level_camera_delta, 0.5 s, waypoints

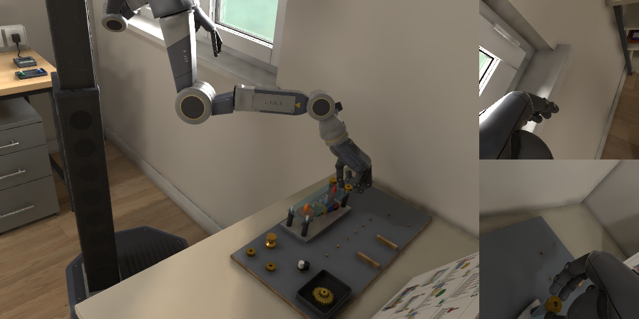R 332 581 847, 0 100 0, 92 0 -40, 20, tips 15 30 124, 24 64 125, 6 65 125, -10 40 66, -22 39 60. L -107 418 1399, -17 98 -1, -98 -17 -7, 96, tips 15 12 123, 21 -106 124, 4 -106 125, -13 -107 122, -28 -104 102. Base. Camera 671, 4 53 85, 100 -8 0

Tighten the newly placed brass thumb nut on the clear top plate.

R500499501500606500481t502515495i499493499m499493498r500500495l501501495 L500500501 B500500500
